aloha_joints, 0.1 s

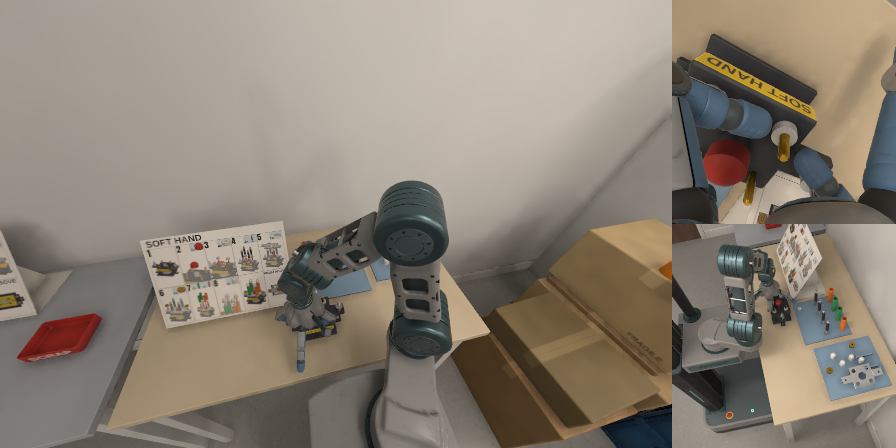R joints 24 -90 9 134 2 36 -13, 337 183 63, 3 0 -100, 22 98 1, 31, tips 0 -25 128, 113 0 147, 0 25 128, -115 0 145. Torso joints 587. Base. Camera 23 149 746, 74 -13 -67, -17 -99 0
[0.423, -1.564, 0.159, 2.341, 0.036, 0.628, -0.227, 0.19, 0.000, -0.025, 0.128, 0.113, 0.000, 0.147, 0.000, 0.025, 0.128, -0.115, 0.000, 0.145, 0.587, 0.000, 0.000, 0.000]

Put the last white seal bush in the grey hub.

[0.423, -1.564, 0.158, 2.341, 0.036, 0.630, -0.227, 0.19, 0.000, -0.026, 0.128, 0.122, 0.000, 0.139, 0.000, 0.025, 0.127, -0.123, 0.000, 0.139, 0.587, 0.000, 0.000, 0.000]
